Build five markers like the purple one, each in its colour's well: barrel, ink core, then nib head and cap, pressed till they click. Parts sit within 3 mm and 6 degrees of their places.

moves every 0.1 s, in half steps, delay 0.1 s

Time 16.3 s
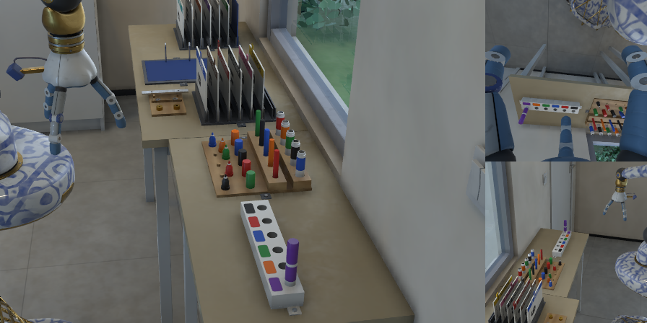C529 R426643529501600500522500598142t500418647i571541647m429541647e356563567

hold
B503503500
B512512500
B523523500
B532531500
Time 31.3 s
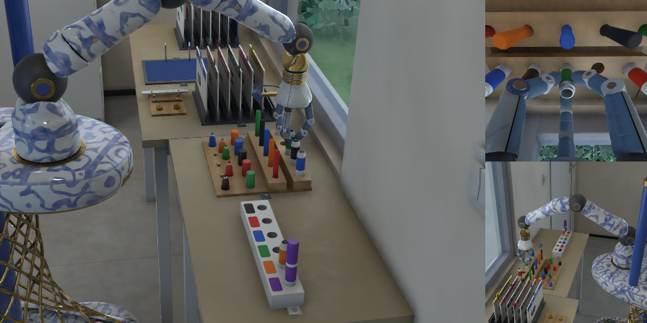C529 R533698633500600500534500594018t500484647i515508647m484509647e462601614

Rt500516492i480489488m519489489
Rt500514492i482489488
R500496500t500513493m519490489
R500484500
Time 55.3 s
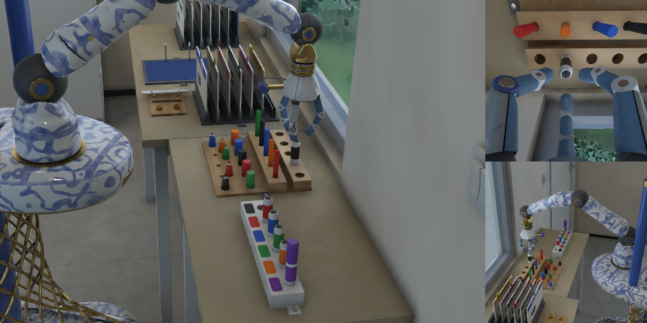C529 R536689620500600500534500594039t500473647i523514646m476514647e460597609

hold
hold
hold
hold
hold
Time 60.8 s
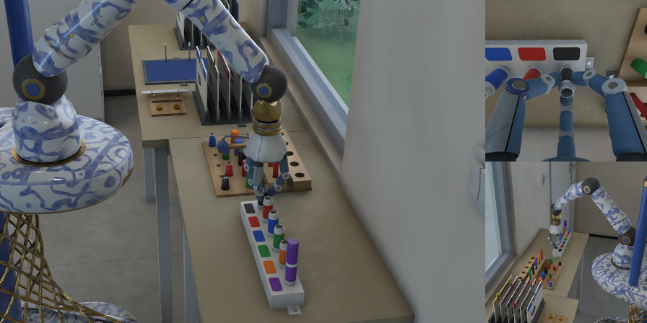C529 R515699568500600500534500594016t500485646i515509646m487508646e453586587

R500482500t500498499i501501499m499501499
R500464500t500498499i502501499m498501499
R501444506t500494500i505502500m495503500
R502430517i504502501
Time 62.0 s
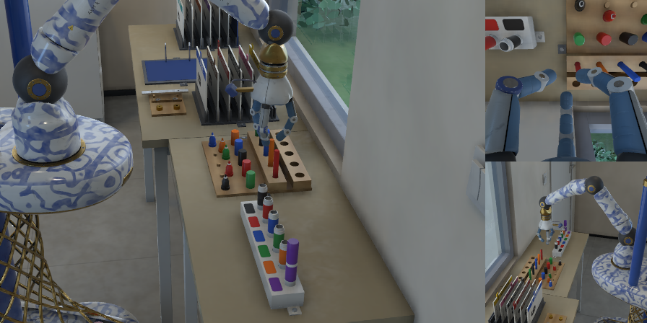C529 R519680598500600499534500594030t500477646i520512647m480512646e446580600

R507522578
R506530558
R503530532
R501526511
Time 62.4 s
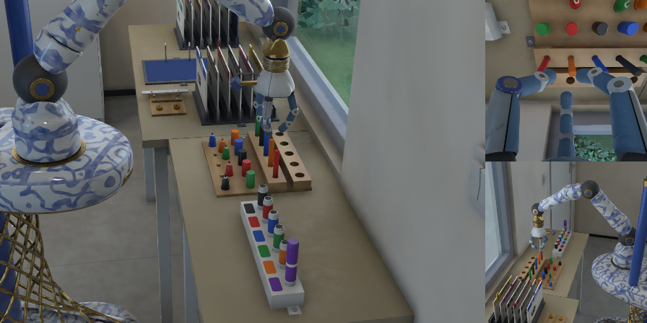C529 R521685615500600499534501594030t500477646i520512647m480512646e449584607

R500514500
hold
hold
hold
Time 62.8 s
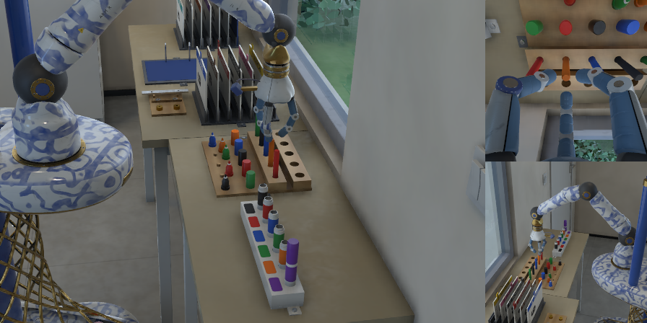C529 R521688617500600500534500594030t500477646i520512647m480512646e450586608

hold
hold
hold
hold
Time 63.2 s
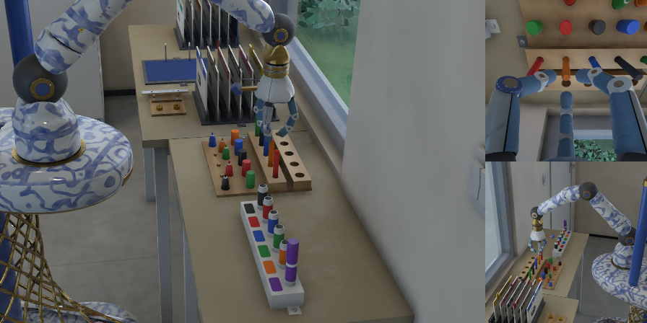C529 R521688617500600500534500594030t500477646i520512647m480512646e450586608

R500512500t500504500i496498500m502498500
R502526499t500505500m503498500
R502528499t500505500i495497500m503498500
R500520500t500505500i495497500m504498500
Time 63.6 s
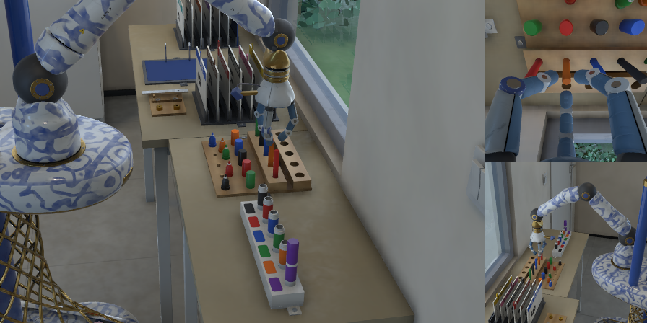C529 R521692617500600500534500594024t500481646i517510647m482510646e452587608

R500510500t500505500i495497500m504498500
Rt500505500i495497500m504498500
Rt500505500i495497500m504498500
Rt500505500i495497500m504498500
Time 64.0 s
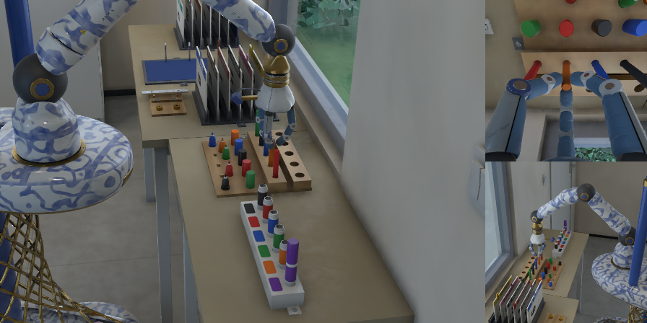C529 R521694617500600500534500594012t500487647i511507647m487508646e453588608

Rt500505500i495497499m504497500
Rt500504498i494496496m505497497
R500498500t500508495i488493492m511493493
R500486500t500512492i483490488m516490489
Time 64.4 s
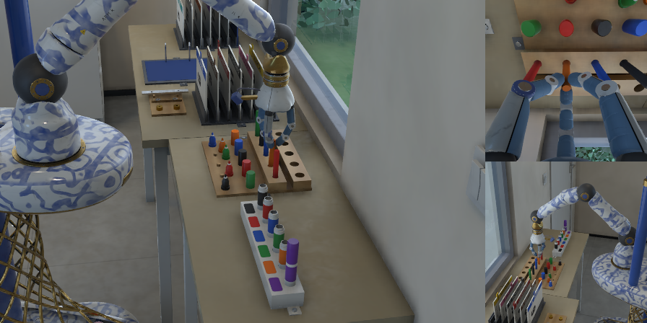C529 R521694617500600500534500594009t500489647i510506647m488507647e453588608

R500470500i484491489m516491490
R499446498i485492490
R500428496
R501414484
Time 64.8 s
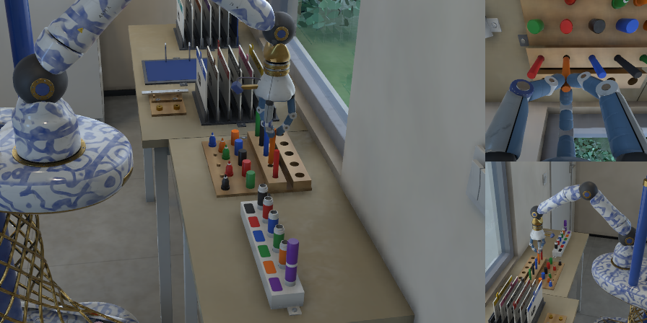C529 R521685617500600500534500594007t500489646i509505646m488507646e450585607

R503412467499500503500e476478485
R502428440e483482480
R503450419
R504472405
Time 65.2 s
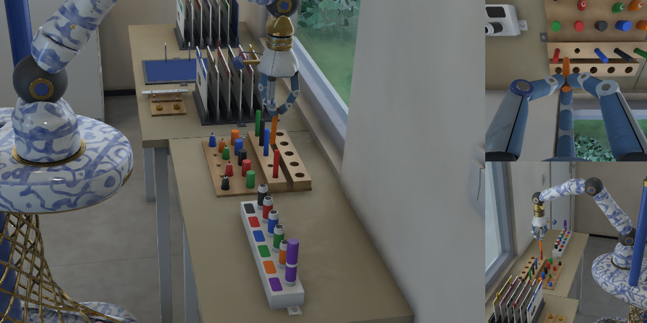C529 R522667604500600500534500594007t500489646i509505646m488507646e444579602

R502488402
R503496399500500500500
R502498397
R502498397
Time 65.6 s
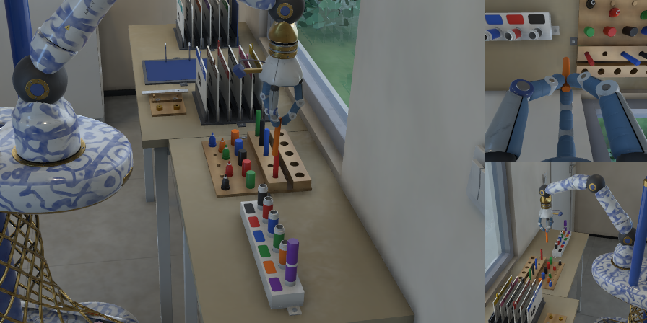C529 R522665584499600500534500594007t500489646i509505646m488507646e445579595

R502498397
R502498397
R502500397
R503500399
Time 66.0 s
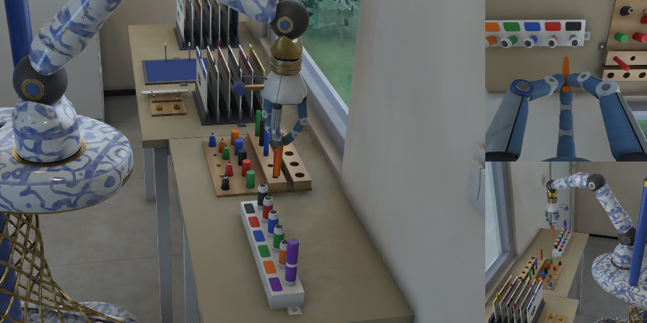C529 R522665559499600500534500594007t500489646i509505646m488507646e448581584

R503498399t500511494i485493491
R502498397e520524460
R502498397e520528457
R503498399e519534451
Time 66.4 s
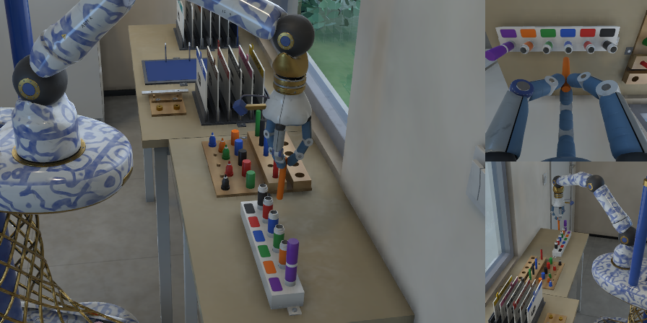C529 R522664539499600500534500594007t500489646i509505646m488507646e451585576

R501502400
R502516418
R500528441
R499530469
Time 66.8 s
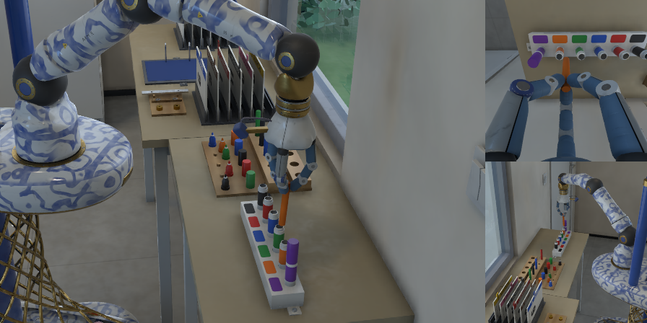C529 R522667519499600500534500594007t500489646i509505646m488507646e455594565

R500526491
R500514500
hold
R500500500
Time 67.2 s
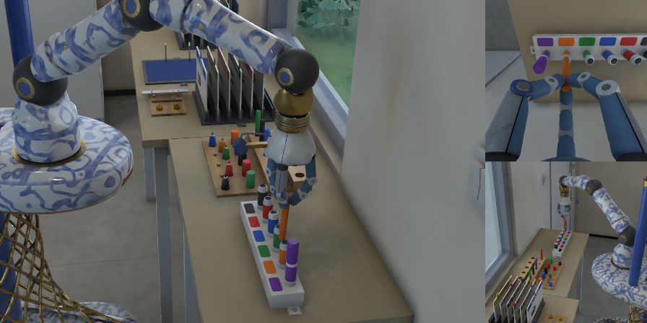C529 R522671516499600500534501594007t500489646i509505646m488507646e456596562

hold
R501500502
R506502503
R513504502
R510506502
R503506501
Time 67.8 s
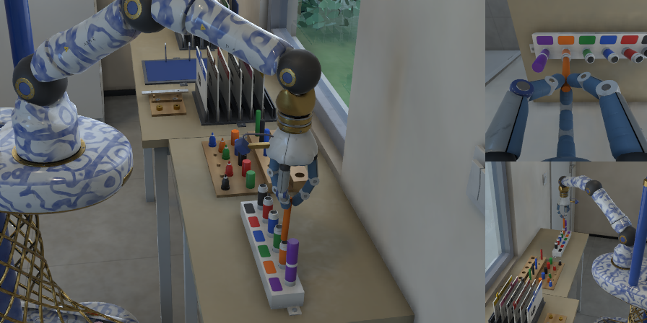C529 R524672517499600499534501594007t500489646i509505646m488507646e458598562

R500506500
R500510500
R500512500i485494491m516490490
R498510501
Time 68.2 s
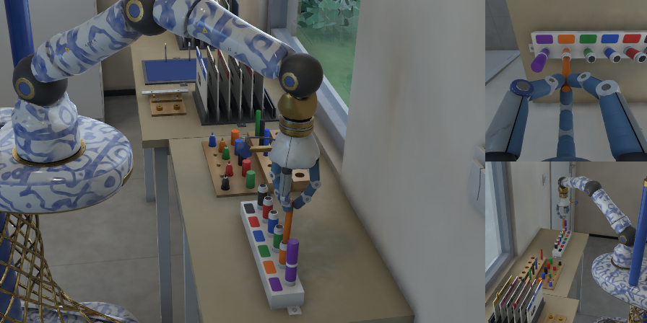C529 R524674517499600499534501594007t500489646i509505646m488507646e458598562

R500506500
hold
R500500500
hold
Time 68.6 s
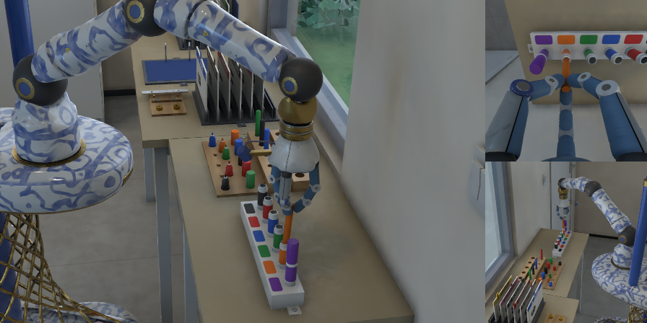C529 R524675517499600499534501594007t500489646i509505646m488507646e458599562

R500504500
R498526501
R497552499
R497568499
R496572500
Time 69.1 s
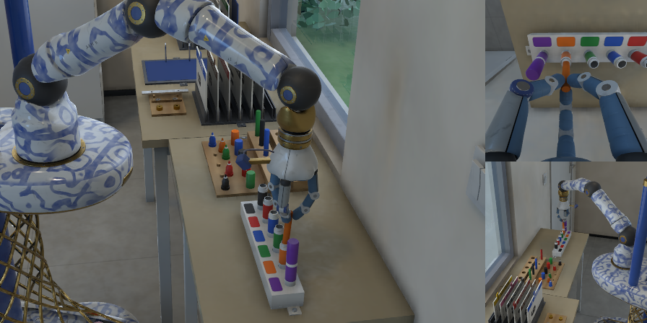C529 R524681517499600499534501594007t500489646i509505646m488507646e459600562

R496552502
R498528501
hold
R499502498
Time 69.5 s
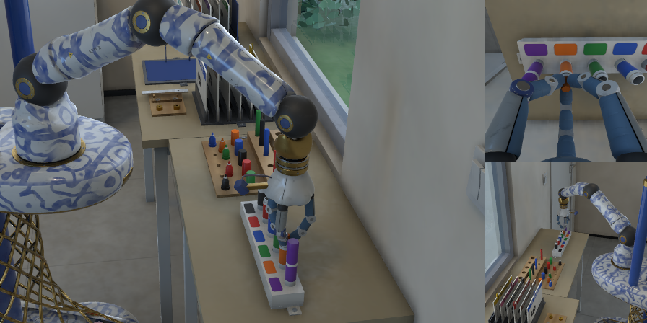C529 R523693517499600499534501594007t500489646i509505646m488507646e461603561

hold
hold
R500500500t499508496i489495494m513493493
R500498500t500503499i496498498m505498498
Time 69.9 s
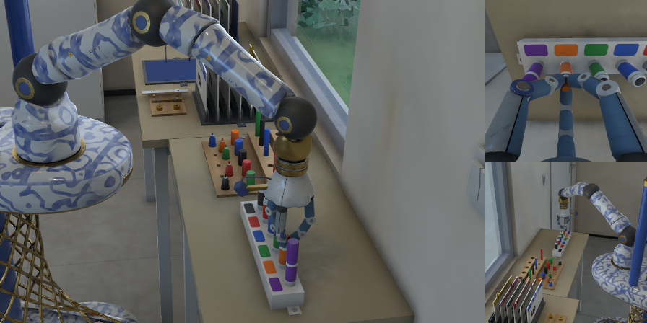C529 R523693517499600499534501594007t500489646i509505646m488507646e461603561

Rt500499500i501500500m499500500
R500496500t500499500i501501500m499500500
R501482502t500498500i501501500m498501500
R499464507502500499500t500498499i501501499
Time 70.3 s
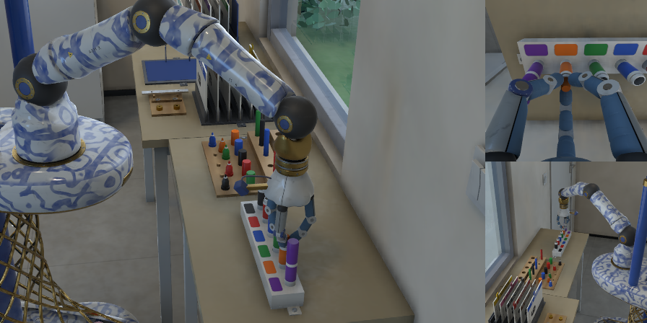C529 R523692517499600499534501594011t500487646i511506647m486508647e461603561

R498456530t500494500i506504500m495503500
R494456557t500491500i509505500m493504500e487458543
R494468582m495503500
R492482597t500495500
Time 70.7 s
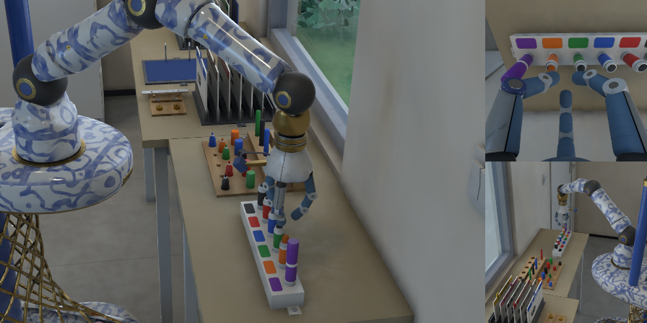C529 R523683526500600500534500594024t500480646i516510646m481510646e458596566

R491490602
R491494602
R492496604
R493496603
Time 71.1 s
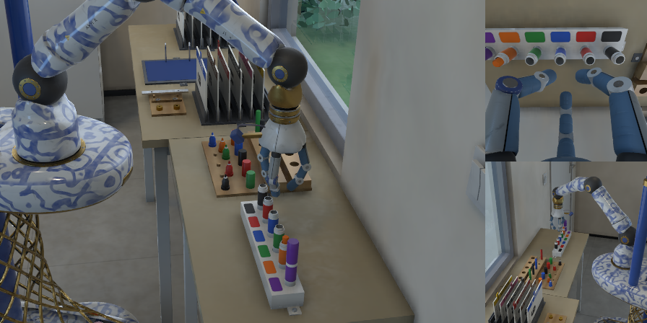C529 R521681551500600500534500594030t500477646i520511646m480511647e452586581

R491496602
R491498602
R493496603500500500500
R493496603
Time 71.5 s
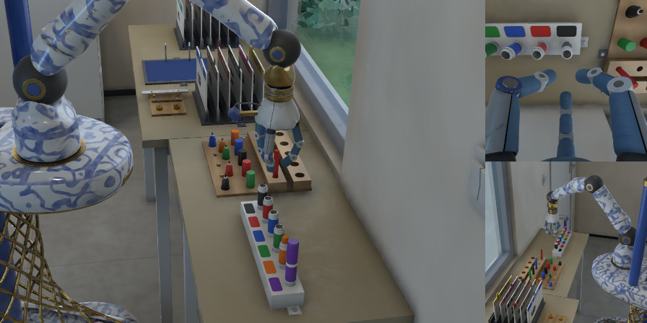C529 R520681571500600500534500594030t500477646i520511646m480511647e449582588

R491498602e487494548
R492498601
R492496601
R491496602
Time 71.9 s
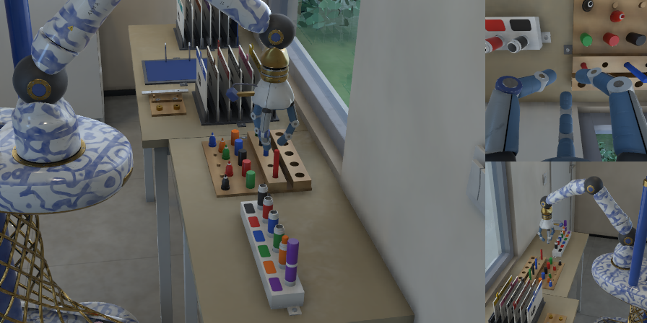C529 R518680597500600500535500594030t500477646i520511646m480511647e446580600

R492496604
R493496603
R492498601
R492498601
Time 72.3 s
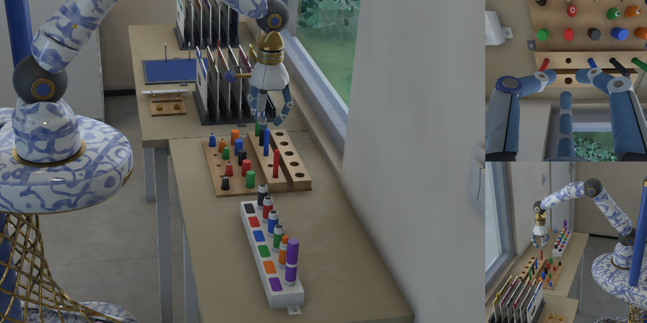C529 R517679618500600500535500594030t500477646i520511646m480511647e445581607

R492498601
R492498601
R491502602e501520549
R493512599
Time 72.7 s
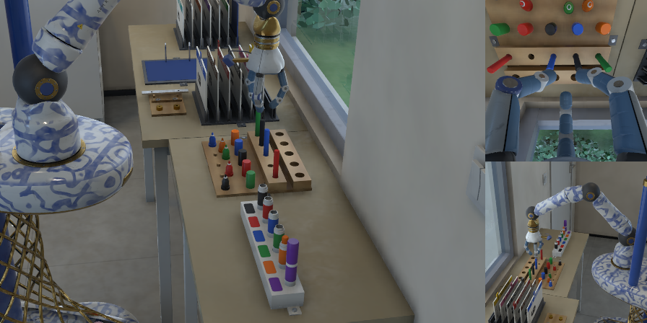C529 R516679640500600500535500594030t500477646i520511646m480511647e445584615

R494524582
R496534556
R498534530
R498528510
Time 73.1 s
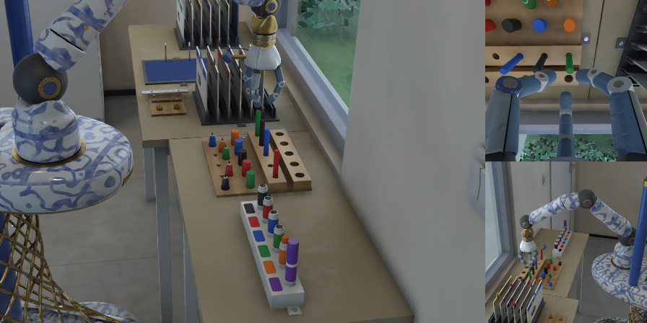C529 R515686657500600500534500594030t500477646i520511646m480511647e447590626

R500514500
hold
R499500498
hold
hold
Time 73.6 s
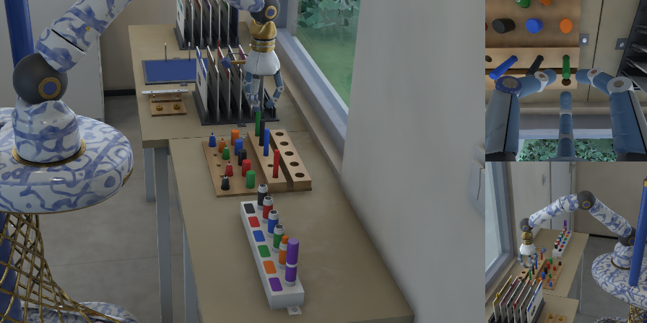C529 R515688657500600501534499594030t500477646i520511646m480511647e447591626

hold
R497512499t500504500i496498500m504498500
R496524500497500499500
R497526499t500504500i496498500m504498500
R500520500t500504500i496497500m504498500
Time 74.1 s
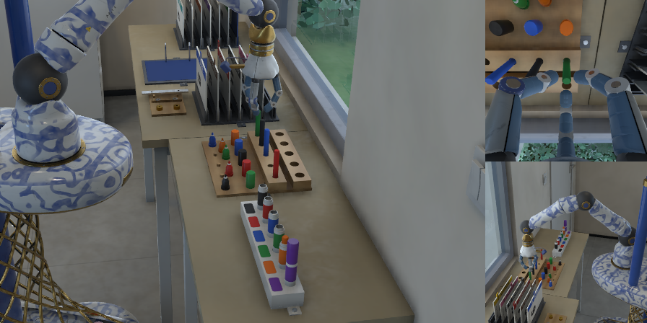C529 R514692657500600499534501594023t500481646i516510647m483510647e448592627

R500512500t500504500i496497500m504498500
Rt500504500i496497500m504498500
Rt500504500i495498500m504497500
Rt500504500i495498500m504497500
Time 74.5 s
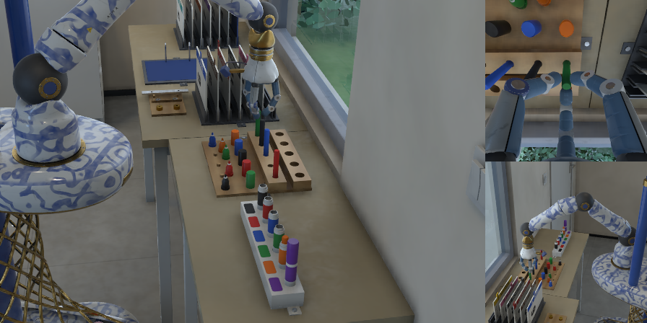C529 R514694657500600499534500594012t500485646i512507647m487507647e448593627

Rt500504500i495498500m505497500
Rt500502499i497498498m504498498
R500498500t500506497i491494494m510495494
R500486500t500511494i485491490m515492490
